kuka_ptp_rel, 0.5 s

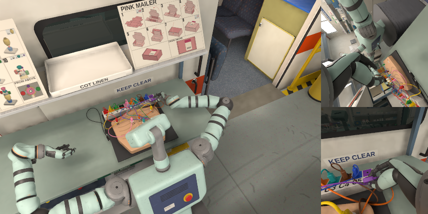R joints 104 87 -74 124 61 -64 154, 648 -189 60, 45 62 -64, 80 -59 0, 0, tips 11 31 104, 22 48 105, 5 36 60. L joints 120 121 -81 96 -48 121 -9, 433 359 198, 50 -70 -51, 82 58 0, 16, tips 13 -19 104, 13 -60 106, 5 -36 62. Torso joints 59. Base. Camera -221 177 1096, 58 -27 -76, -44 -90 -2

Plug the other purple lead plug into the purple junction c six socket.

R: SET_thumb({thumb_x 3.6, thumb_y -2.3, thumb_z 1.8})
R: SET_index({index_x -0.6, index_y 2.4, index_z 1.6})
R: SET_middle({middle_x -0.5, middle_y 0.1, middle_z -4.1})
L: GRIP(16.2)
